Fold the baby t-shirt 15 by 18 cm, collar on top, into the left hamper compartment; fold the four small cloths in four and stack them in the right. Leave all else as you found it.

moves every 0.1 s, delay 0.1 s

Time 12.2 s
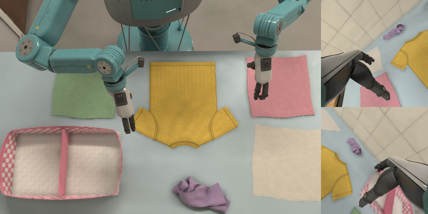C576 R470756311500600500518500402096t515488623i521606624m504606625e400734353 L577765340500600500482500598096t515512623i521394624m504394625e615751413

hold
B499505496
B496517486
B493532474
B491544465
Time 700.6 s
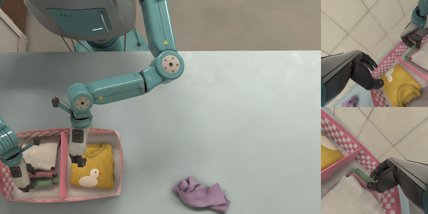C576 R382794260501600499506499400016t515531625i521562625m504562625e339740346 L432764280498599484508517598041t515481624i521425625m504425625e501736342

R489500502 L489500501 B502510500
R490501501 L490500500 B501509500
R491500501 L491500501 B501508500
R493500501499500500500 L492500502 B501507500
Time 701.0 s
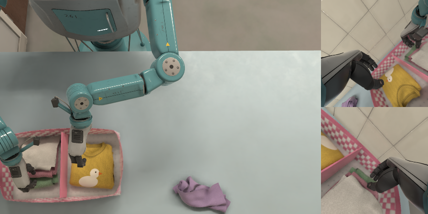C576 R382794260501600499507499400016t515531625i521562625m504562625e340740346 L432764280498599484508517598041t515481624i521425625m504425625e501736340

R494500500 L494500501 B501506500
R495500500 L495500500 B501505500
R496499501 L496500500 B500504500
hold
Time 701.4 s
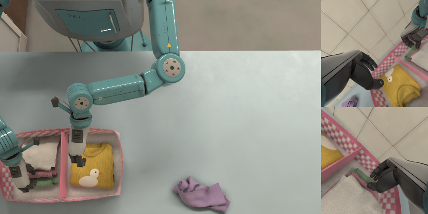C576 R382794260501600498507498400016t515531625i521562625m504562625e341741347 L432764280498599483509517598041t515481624i521425625m504425625e502736339

L499500501
hold
hold
hold
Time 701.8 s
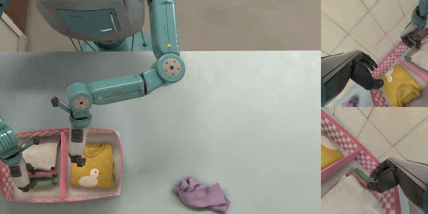C576 R382794260501600498507498400016t515531625i521562625m504562625e341741347 L432764280498599483509517598041t515481624i521425625m504425625e502736339

R500501499502500500500
R500502499505500500500
R501503498508500501500
R501504497511500501500
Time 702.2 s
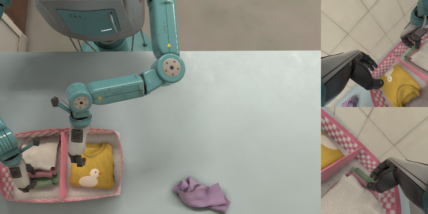C576 R382795260501600503507503400016t515531625i521562625m504562625e344740345 L432764280498599483509517598041t515481624i521425625m504425625e502736339

R501505497512500501500
R502505497512500501500
R502504498509500500500
R501503499506500500500
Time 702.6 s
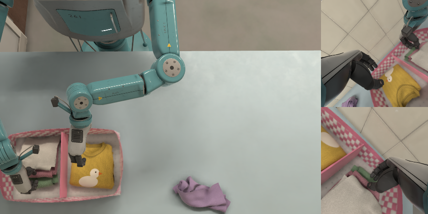C576 R382796259500598519507518402016t515531625i521562625m504562625e354738342 L432764280498599483509517598041t515481624i521425625m504425625e502736339

hold
R500500499501500501500
hold
hold
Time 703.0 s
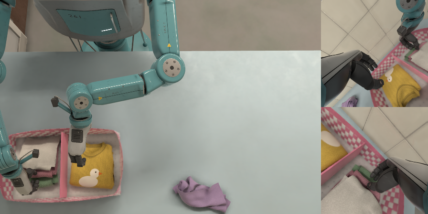C576 R382797259500597524507524403016t515531625i521562625m504562625e360737340 L432764280498599483509517598041t515481624i521425625m504425625e502736339

hold
R500501500
R500503500
R500504501
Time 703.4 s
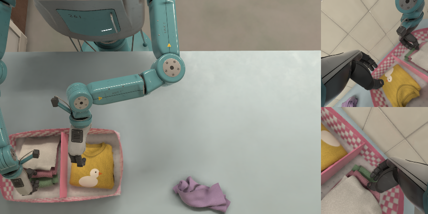C576 R382797259500597524506524403016t515531625i521562625m504562625e360737340 L432764280498599483509517598041t515481624i521425625m504425625e502736339

R500505500
R500506500
R501506500
R501506500
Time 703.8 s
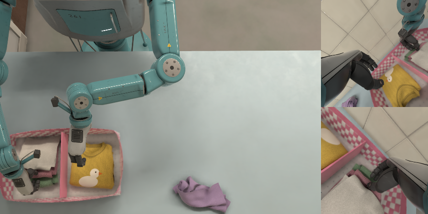C576 R382800259500597524506524403016t515531625i521562625m504562625e361738340 L432764280498599483509517598041t515481624i521425625m504425625e502736339

R500506500
R499506500
R500506500
R500506500
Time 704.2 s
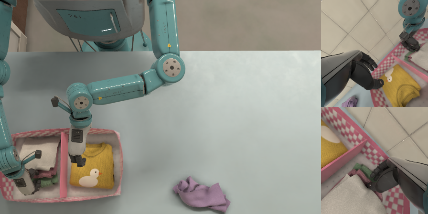C576 R383802259500597524506524403016t515531625i521562625m504562625e362739340 L432764280498599483509517598041t515481624i521425625m504425625e502736339

R500505500
R500504500
R500499500
Rt500500499
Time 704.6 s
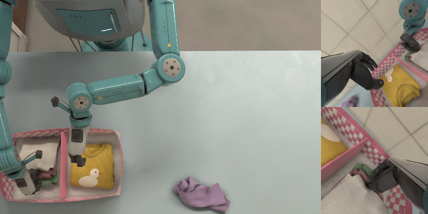C576 R383803259500597524507524403016t515531625i521562625m504562625e363739340 L432764280498599483509517598041t515481624i521425625m504425625e502736339

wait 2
R500501500
hold
Rt500503500i500496500m500495500
Rt500503501
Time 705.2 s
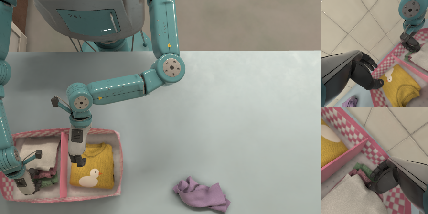C576 R383803259500597524506524403016t515531624i521562625m504562625e363739340 L432764280498599483509517598041t515481624i521425625m504425625e502736339

Ri500495500m500495500
Rt500504500i500495500m500495500
Rt500506500i500495500m500495500
R500501499t500506500i500495500m500495500
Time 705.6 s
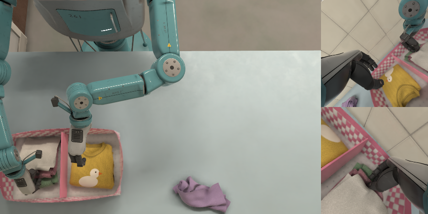C576 R383803259500597524506524403006t515534625i521556626m504555625e363739340 L432764280498599483509517598041t515481624i521425625m504425625e502736339

Rt500507500i500495500m500495500
Rt500508499i500494499m500494499
Rt500509499i500494499m500494499
Rt500509499i500495499
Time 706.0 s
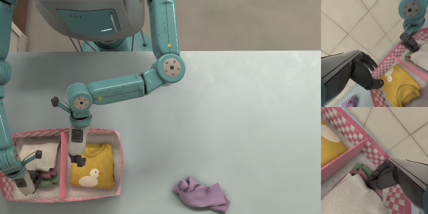C576 R383803259500597524506524403000t515538625i521550625m504551626e363739340 L432764280498599483509517598041t515481624i521425625m504425625e502736339

Rt501508498i500497499m500497499
Rt502520492i499489495m501492496
Rt503531486i498483492m501488494
Rt505535483i497481490m501487493
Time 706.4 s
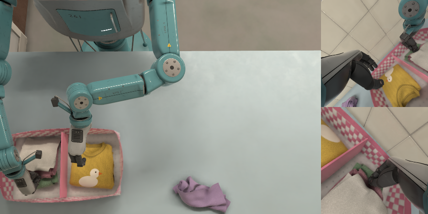C576 R383803259500597524506524403000t513541625i522546624m504548625e363739340 L432764280498599483509517598041t515481624i521425625m504425625e502736339

Rt506533484i497483491
R500501499
hold
R500500499i497482490
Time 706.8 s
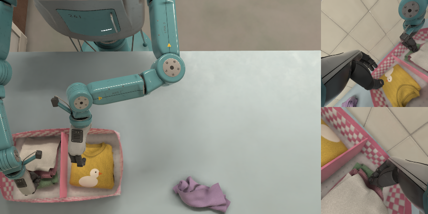C576 R383803259500597524506524403000t512545624i521546624m504548626e364739340 L432764280498599483509517598041t515481624i521425625m504425625e502736339

R500500499
hold
hold
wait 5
R500498500
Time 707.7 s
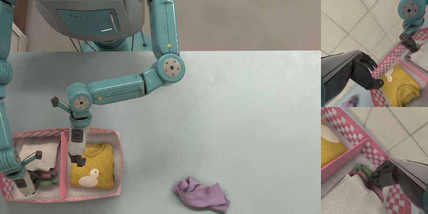C576 R383803259500597524506524403000t513546624i522546624m504548626e364739340 L432764280498599483509517598041t515481624i521425625m504425625e502736339

R500495500
R500492500
R499491501500501499500
R500492501
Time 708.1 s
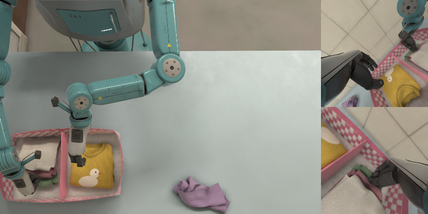C576 R383800259500597524506524403000t513546624i522546624m504548626e362738340 L432764280498599483509517598041t515481624i521425625m504425625e502736339

R500495500500500500500
hold
R500499500
hold
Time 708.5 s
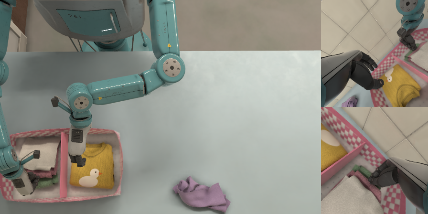C576 R383798259500597524506524403000t513546624i522546624m504548626e361738340 L432764280498599483509517598041t515481624i521425625m504425625e502736339

hold
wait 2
Rt502498500i499504501m500502499
hold
Rt505522491i497486494m501490495
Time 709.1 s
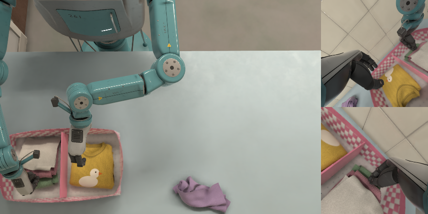C576 R383798259500597524506524403000t513543624i521550625m504550626e361738340 L432764280498599483509517598041t515481624i521425625m504425625e502736339

hold
R501500499t503512496i499493497m500497498
R501500499501500500500t501495499i498507500m498507499
Rt501487500i499513501m497512499
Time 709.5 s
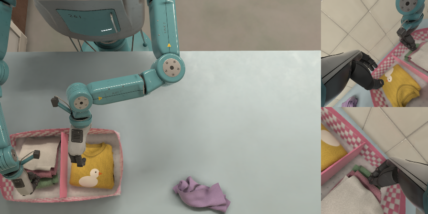C576 R383798259500597524506524403000t514544624i523549625m506551626e362738340 L432764280498599483509517598041t515481624i521425625m504425625e502736339

R501500500502500500500i499508500m499510500
R502500499502500500500i500508500m499507500
R502499499502500500500
R501500499502500501500
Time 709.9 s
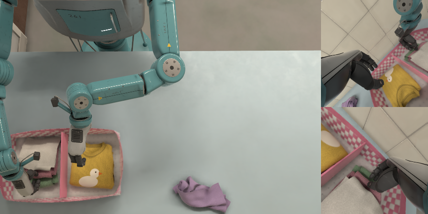C576 R383798259501596527506527404013t515532624i522560625m504562625e366736339 L432764280498599483509517598041t515481624i521425625m504425625e502736339

R500501500502500501500e530492498
Re519494499
hold
hold
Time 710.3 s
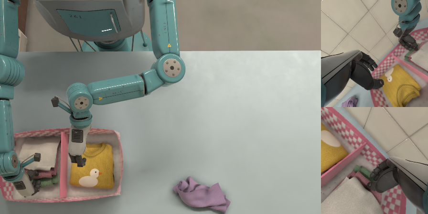C576 R384798259500596529506529404015t515532624i522562625m504563625e376734338 L432764280498599483509517598041t515481624i521425625m504425625e502736339

hold
hold
hold
R498500501e508497500 L499500500 B500500501
R496500501e513495500 L497500500 B500500502
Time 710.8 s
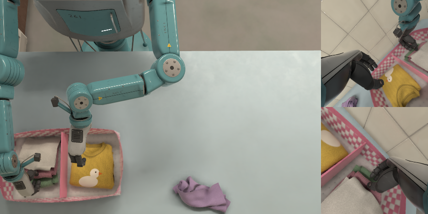C576 R383798259500596529506529404015t515532624i522562625m504563625e376734338 L432764280498599483509517598041t515481624i521425625m504425625e502736339

R496500501e511495500 L496500500500501500500 B500500504
R495501501500501500500e505498500 L495500500 B500500504
R495500500e501499500 L495500500500501500500 B500500504
hold
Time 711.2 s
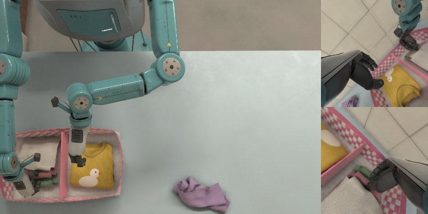C576 R383798259500596529506529404015t515532624i522562625m504563625e381732338 L432764280498599483508517598041t515481624i521425625m504425625e501736340

R499500500
hold
hold
hold
R500496499
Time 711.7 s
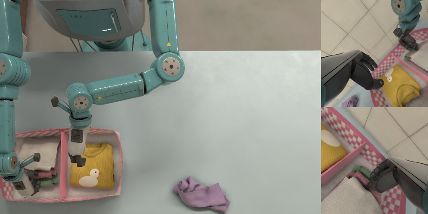C576 R383798259500596529506529404015t515532624i522562625m504563625e381732338 L432764280498599483509517598041t515481624i521425625m504425625e501736340

R500491497
R500488496
R499489498e483500499
R500492499e488500499
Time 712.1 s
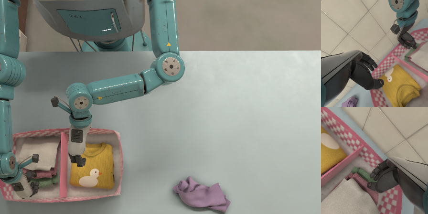C576 R383794257500596529506529404015t515532624i522562625m504563625e376731337 L432764280498599483509517598041t515481624i521425625m504425625e501736340

R500496499e491501501
R500497498498500500500e478505502
R499497501496500500500e459510504
R499498505493500499500e449512508
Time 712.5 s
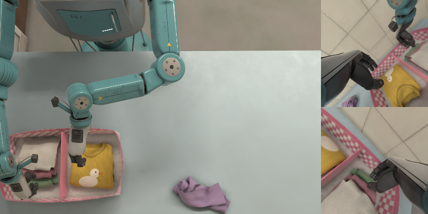C576 R383792257499597526506526404015t515532624i522562625m504563625e366734338 L432764280498599483509517598041t515481624i521425625m504425625e501736340

R499499507491500499500
R501499507490500499500
R501498506490500498500
R501498505492500498500
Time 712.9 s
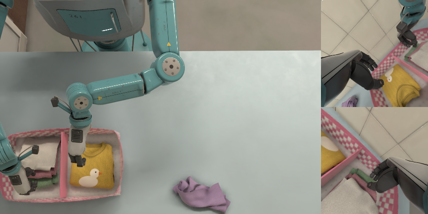C576 R383792259500599512506512401015t515532624i522562625m504563625e348738343 L432764280498599483509517598041t515481624i521425625m504425625e501736340

R500499504495500499500
hold
hold
hold
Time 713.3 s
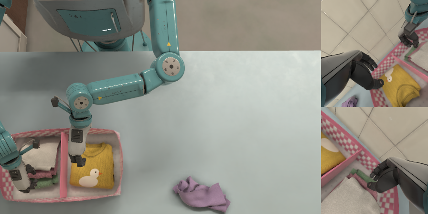C576 R383792260501600507506507400015t515532624i522562625m504563625e345738344 L432764280498599483508517598041t515481624i521425625m504425625e501736340

R499500500 L498500500 B500500501
R495500501 L495500500500501500500 B500500503
R490500502500501500500 L492500500500502500500 B500500507
R486500504500502500500 L489500500500502500500 B500500510
R483500505500503500500 L485500500500503500500 B499500513
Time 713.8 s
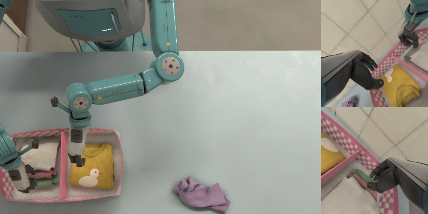C576 R383792260501600507507507400015t515532624i522562625m504563625e344739344 L432764280498599484509517598041t515481624i521425625m504425625e501736341

R479500505500504500500 L481500500500503500500 B499500516
R477500506500504500500 L479500500500504500500 B499500519
R475500507500504500500 L478500499500504500500 B499500520
R473500507500504500500 L477500499500504500500 B499500521
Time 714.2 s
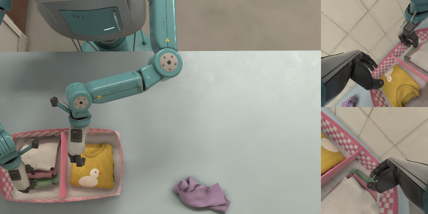C576 R383792260501600507507507400015t515532624i522562625m504563625e342739343 L431764280498599484509516598041t515481624i521425625m504425625e499736345

R473500507500505500500e480496510 L476500500500505500500 B500500521
R474500507500505500500 L476500500500505500500 B500501520
R475500507500504500500 L478500500499504500500 B499501519
R476500507500503500500 L479499500499504500500 B499500518
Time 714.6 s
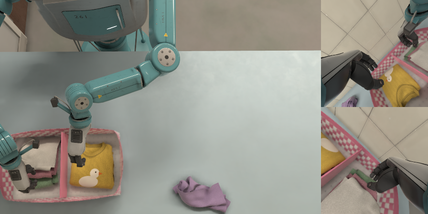C576 R383792260501600507506507400015t515532624i522562625m504563625e339738341 L432765280499599484509516598041t515481624i521425625m504425625e497735349

R479499506500503500500 L481499500500503500500 B499500516
R482501504501503500500 L484500499500503500500 B500500514
R487501503501502500500 L489500499e493496500 B500500511
R492500502500502500500 L493500500500501501500 B500500507
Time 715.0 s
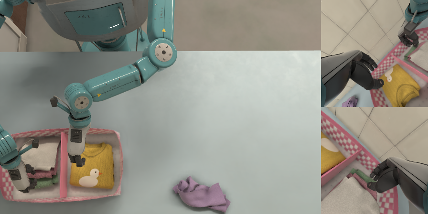C576 R383792260501600507507507400015t515532624i522562625m504563625e338738341 L431764280499599484509516598041t515481624i521425625m504425625e496734351

R495500501 L496500500
L498501500500501500500
R500500500
hold
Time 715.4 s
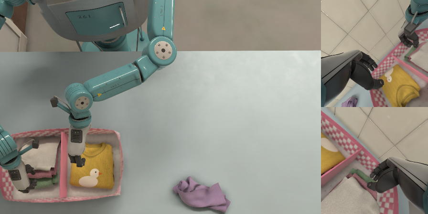C576 R383792260501600507506507400015t515532624i522562625m504563625e338738340 L431764280498599484509517598041t515481624i521425625m504425625e495733352

hold
hold
hold
R500501500502500500500
R500503499504500500500
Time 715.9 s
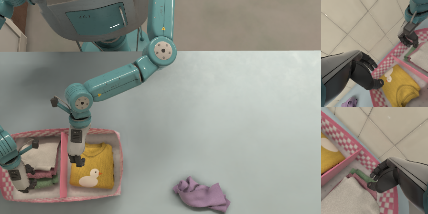C576 R383792260501600508506508400015t515532624i522562625m504563625e338738340 L431764280498599484509517598041t515481624i521425625m504425625e495733352

R500506499506500500500
R500508499509500501500
R500509498511501501500
R500509497511501501500
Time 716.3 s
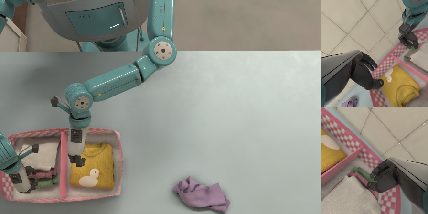C576 R383795260501598520505520402015t515532624i522562625m504563625e344738337 L431764280498599484509517598041t515481624i521425625m504425625e495733352

R500509498510500501500
R500508498509500501500
R500506499508500500500
R500504499505500500500
